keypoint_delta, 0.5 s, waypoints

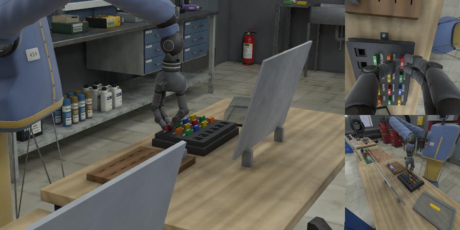R -6 546 1835, -3 100 2, -87 -4 49, 5, tips 0 -15 176, 15 12 178, -15 12 178. Base. Camera 624, 0 27 96, 100 -1 0

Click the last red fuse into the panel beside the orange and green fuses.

R500514500495500502504500497t500528485i500478490m500478490
